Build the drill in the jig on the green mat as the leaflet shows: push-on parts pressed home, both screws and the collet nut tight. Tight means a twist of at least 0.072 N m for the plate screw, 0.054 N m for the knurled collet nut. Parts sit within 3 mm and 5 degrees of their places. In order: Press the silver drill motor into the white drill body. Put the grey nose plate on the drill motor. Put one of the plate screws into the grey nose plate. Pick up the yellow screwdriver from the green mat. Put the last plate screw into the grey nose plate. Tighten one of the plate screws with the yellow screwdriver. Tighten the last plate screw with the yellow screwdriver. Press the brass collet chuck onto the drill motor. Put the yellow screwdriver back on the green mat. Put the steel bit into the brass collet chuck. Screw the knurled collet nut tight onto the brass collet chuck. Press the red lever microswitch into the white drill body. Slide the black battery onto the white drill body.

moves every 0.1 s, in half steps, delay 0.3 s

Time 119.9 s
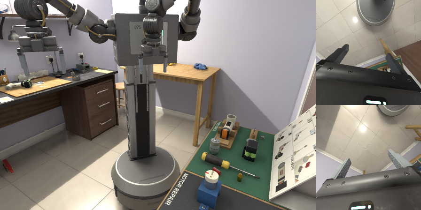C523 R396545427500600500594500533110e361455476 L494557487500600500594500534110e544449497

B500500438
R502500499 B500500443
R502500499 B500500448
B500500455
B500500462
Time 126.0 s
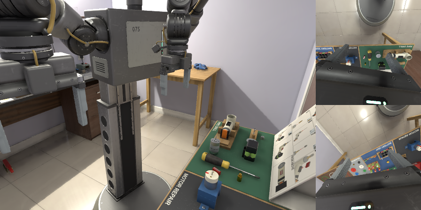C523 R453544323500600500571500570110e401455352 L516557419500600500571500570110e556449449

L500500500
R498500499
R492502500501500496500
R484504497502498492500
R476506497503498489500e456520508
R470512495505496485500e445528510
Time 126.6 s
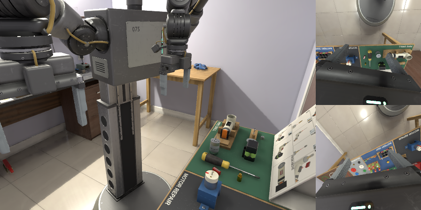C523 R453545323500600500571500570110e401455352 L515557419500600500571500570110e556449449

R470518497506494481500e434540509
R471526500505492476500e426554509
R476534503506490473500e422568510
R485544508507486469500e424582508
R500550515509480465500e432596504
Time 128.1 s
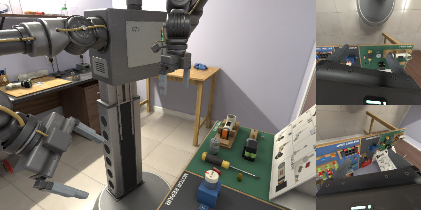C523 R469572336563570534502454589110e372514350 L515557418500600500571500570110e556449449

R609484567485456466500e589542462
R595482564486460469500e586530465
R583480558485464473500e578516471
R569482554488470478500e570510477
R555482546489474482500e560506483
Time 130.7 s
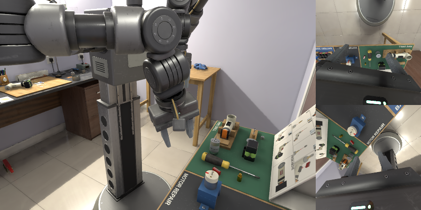C523 R514573364517595525410525464055e444499329 L515557419500600500571500570110e556449449

R488498492484474510500e533464521
Re514486508
hold
hold
L518518497500468500460
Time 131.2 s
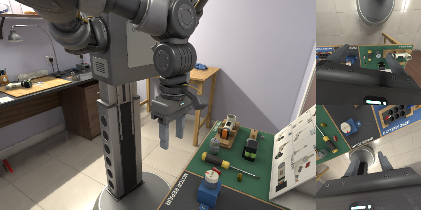C523 R509573361500600500435500424055e458481336 L515557419500600500571500570110e556449449

L539538497500434500460
L556556496500408500460
L564564494500396500460e550552486
L564568494500388500461e552556488
L564566494498386499500e553558491
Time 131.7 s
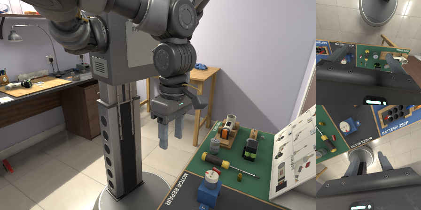C523 R509573361500600500435500424055e458481336 L518560418500600500555500584107e559452448

L564566494498386499500e554562493
L566566495500388500500e553562497
L566566495500388500500
L567566493501386498500
L564566494501386498500
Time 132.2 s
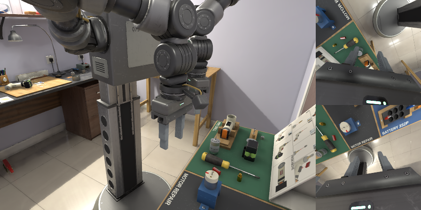C523 R509573361500600500435500424055e458481336 L533575417500600500473500596054e573466445

L562566496500388500500
L556558496498400499500e540558514
L547548496498418499500
L528528496499452498500
L511510499501480498500
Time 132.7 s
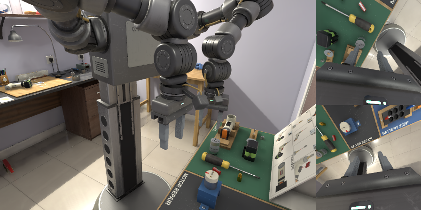C523 R509573361500600500435500424055e458481336 L551593416500600501402499522054e586484447

hold
hold
hold
hold
hold
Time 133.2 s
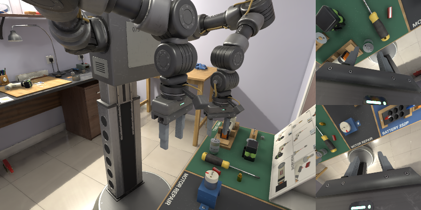C523 R509573361500600500435500424055e458481336 L557600415500600500402500483054e590490448

L499520502
L499538504499502502500
L501544504e511546499
L502534501e515546505
L502520501e508534502
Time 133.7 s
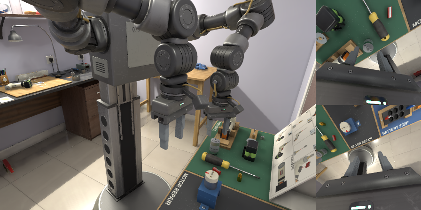C523 R509573361500600500435500424055e458481336 L557601415500600500401500483054e590491448

hold
hold
L498498499498500499460
L500502500498500499460
L500502500500500500460
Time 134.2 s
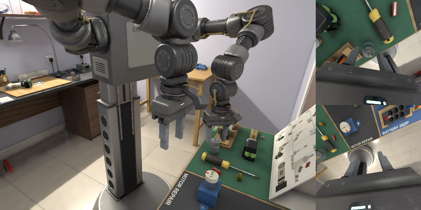C523 R509573361500600500435500424055e458481336 L557608416499600500401500484054e592500448

L499502502500500500460
L499500502500500500464
hold
hold
hold
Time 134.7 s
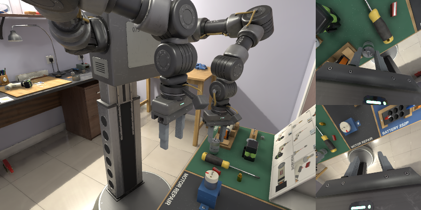C523 R509573361500600500435500424055e458481336 L557609416500600500401500484036e592500448

L506478508
L513456519502502501500
L525434535500506500500
L534426552500510500500
L545426566500510500500
L551438574500512500500
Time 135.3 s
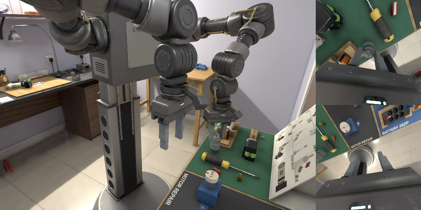C523 R509573360500600500435500424055e458481336 L558606417500600500401500484036e594497450

L555458579500512500500e542458588
L560474585502514501500e543478592
L559484587502514501500e548502602
L563488590501514498500e549512613
L561492589500514500500e545524620
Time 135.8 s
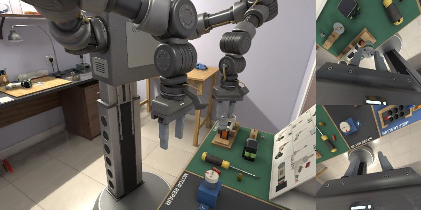C523 R509573361500600500435500424055e458481336 L569589433500600499400500494036e604483469

L558494584500514500500e537528620
L549496573502512501500e524520601
L538498555501508498500
L520498529
L506498508500502500500
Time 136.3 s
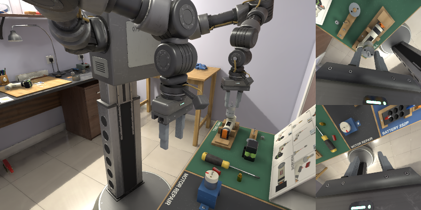C523 R509573361500600500435500424055e458481336 L584587455499600500400499506036e615486498

hold
L498498499
hold
hold
L500498500
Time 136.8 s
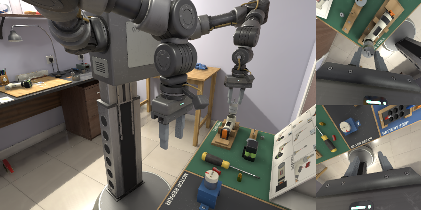C523 R509573361500600500435500424055e458481336 L589587462500600500401500510036e617487508

hold
hold
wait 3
L500510500
L498522499501500498500
L498526499
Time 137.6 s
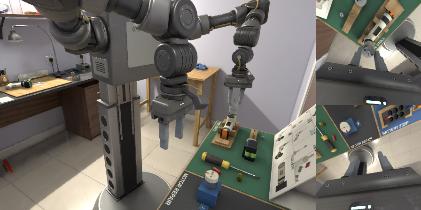C523 R509573361500600500435500424055e458481336 L589587462500600500400500510036e617487508

L500522500
L500528500
L499538502e508546500
L499546502
L499546502
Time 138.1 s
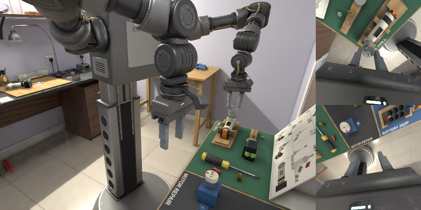C523 R509573361500600500435500424055e458481336 L589592462500600500401500510036e617491506

L500536500
L498526499
hold
L500502500
hold
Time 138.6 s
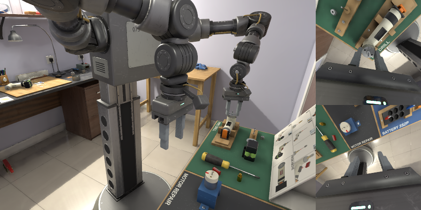C523 R509573361500600500435500424055e458481336 L589602463500600500400500510036e619501505

hold
L500500500500500500510
L499500502500500500507
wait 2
L500500500
hold
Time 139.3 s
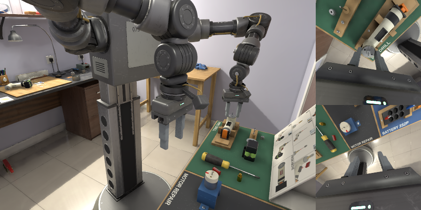C523 R509573361500600500435500424055e458481336 L589604462500600500401500510045e619503505

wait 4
L500496500
L500492500500500500475
hold
hold
hold
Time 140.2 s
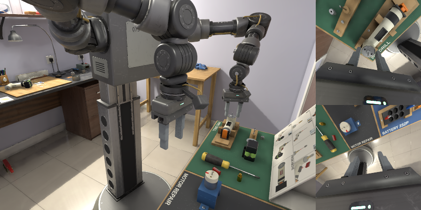C523 R509573361500600500435500424055e458481336 L589603463500600500401500510043e619502505

hold
hold
hold
L498508499
L500518500
L500526500
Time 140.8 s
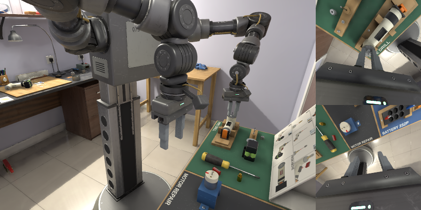C523 R509573361500600500435500424055e458481336 L589603463500600500400500510018e619502505

L500532500
L501534502
hold
hold
hold
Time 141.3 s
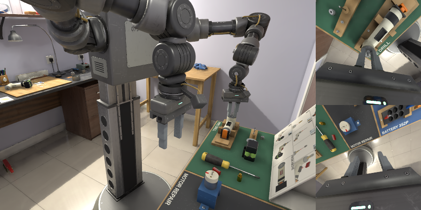C523 R508573361500600500435500424055e458481336 L589604462501600500401501510017e619503505

hold
L502510501500498500537
L504488495500494500500
L509462478500478500500
L511442455500460500500
L516462432500438500500e491470455
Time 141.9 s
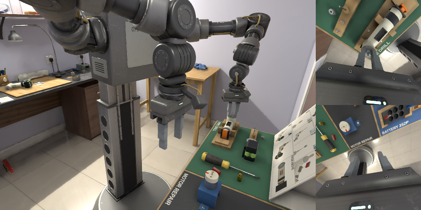C523 R508573361500600500435500424055e458481336 L589604462500600500400500510018e619503505

L524498413500422500500e489494434
L530524407500414500500
L531532405498414499500
L526540414498420499500
L521546423498428499500
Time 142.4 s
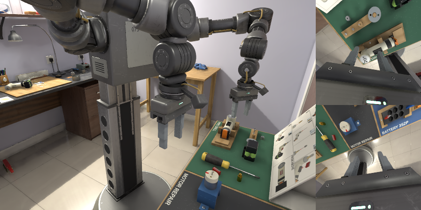C523 R509573361500600500435500424055e458481336 L594597448500600501407500463054e617498497

L515546442500444500500
L512540460500464500500
L508526480499480498500
L504512493
hold
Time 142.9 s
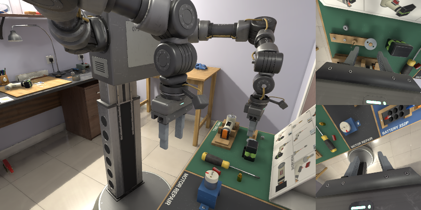C523 R509573361500600500435500424055e458481336 L600608429499600501445500417054e614507481

hold
hold
hold
hold
hold
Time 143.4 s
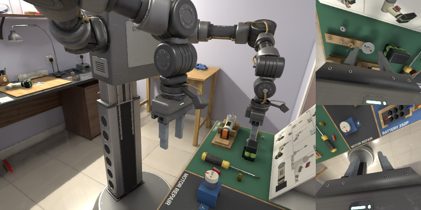C523 R509573361500600500435500424055e458481336 L600610427500600500450500414054e613510478

hold
L499512502
L501526502
L501532502
L502526501499502502500
L500516500
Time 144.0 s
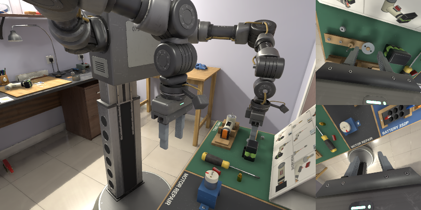C523 R509573361500600500435500424055e458481336 L600611427500600500449500414054e613511478

L500506500500500500500
hold
L498500501500500500460
L498500501500500500460
L500500500500500500460
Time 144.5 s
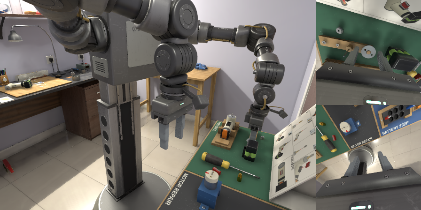C523 R509573361500600500435500424055e458481336 L601616427500600500449500414054e612514478

L500500500500500500490
L500500500500500500490
L500500500500500500490
hold
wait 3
L500484500
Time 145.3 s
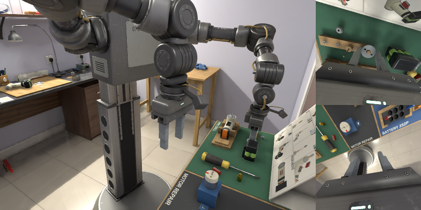C523 R509573361500600500435500424055e458481336 L601616427500600500449500414041e612515478

L499468502500502500500
L496454513500512500500e506460514
L491450529500524500500
L485442548500540500500
L478440564500554500500
L475446582502568501500
L472458592502578501500
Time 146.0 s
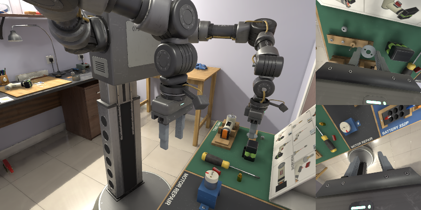C523 R509573361500600500435500424055e458481336 L600610429500600500444500417041e614508481

L471468596502582501500
L470476593502580501500e509476567
L474490580500568500500e505486558
L480500561500552500500
L490504534502530501500
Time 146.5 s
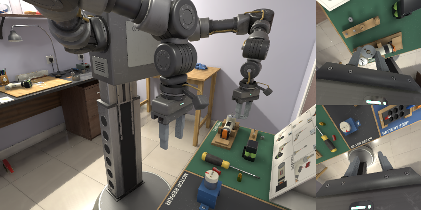C523 R509573361500600500435500424055e458481336 L593596450500600500407500464041e617498497

L497502511
hold
hold
hold
hold
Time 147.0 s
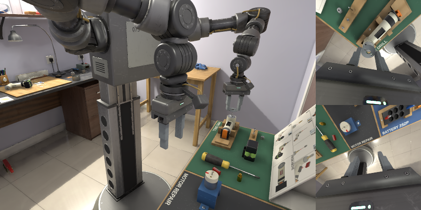C523 R509573361500600500435500424055e458481336 L589595463500600500400500502041e618496506

hold
hold
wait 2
L500514500
L499528502498498501500
L501534502
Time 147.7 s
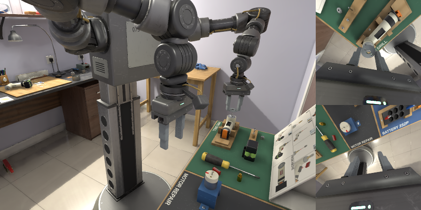C523 R509573361500600500435500424055e458481336 L589595462500600501400500502041e618497506

L501530502
L500524500
L498518499
L501510498
L500504500
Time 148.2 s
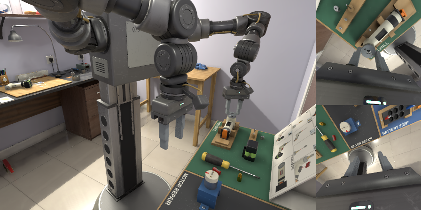C523 R509573361500600500435500424055e458481336 L589600463500600500400500501041e619501507

hold
hold
L500500500500500500510
hold
hold
hold
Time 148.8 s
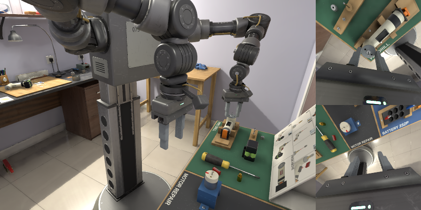C523 R509573361500600500435500424055e458481336 L589604463500600499400500501041e619503506

hold
hold
R521512515500498500500 L506478495500492500471
R545526530500496500500 L516458490500480500500
R568540544500492500500 L537458476500454500500
R579546549500492500500 L555476462500428500500e495478488
